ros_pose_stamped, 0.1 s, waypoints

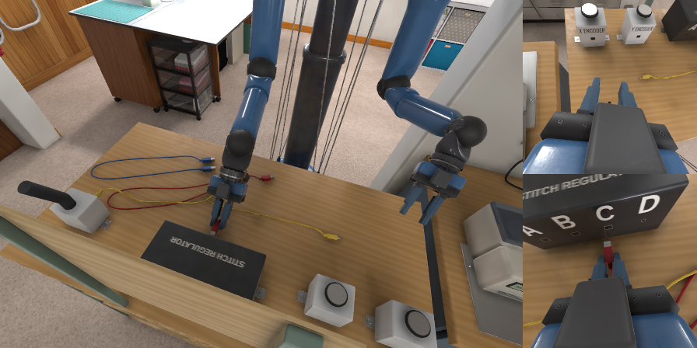R 637 -240 29, 72 -11 -68, -15 -99 0, 15. L 574 237 138, 68 -32 -67, -43 -90 -1, 36. Base. Camera 940 -109 632, -64 -6 -77, -17 98 6
right_pose: {position: {x: 0.6371, y: -0.2405, z: 0.0291}, orientation: {x: 0.914, y: -0.069, z: 0.399, w: 0.031}}
right_gripper: {position: 0.0149}
left_pose: {position: {x: 0.5743, y: 0.2367, z: 0.1378}, orientation: {x: 0.890, y: -0.205, z: 0.399, w: 0.086}}
left_gripper: {position: 0.0358}
base: {forward: 0.0000, left: 0.0000, turn_left: 0.000}

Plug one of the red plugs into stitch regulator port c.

right_pose: {position: {x: 0.6413, y: -0.2409, z: 0.0265}, orientation: {x: 0.914, y: -0.068, z: 0.398, w: 0.031}}
right_gripper: {position: 0.0000}
left_pose: {position: {x: 0.5750, y: 0.2445, z: 0.1375}, orientation: {x: 0.895, y: -0.186, z: 0.398, w: 0.080}}
base: {forward: 0.0003, left: 0.0000, turn_left: 0.001}
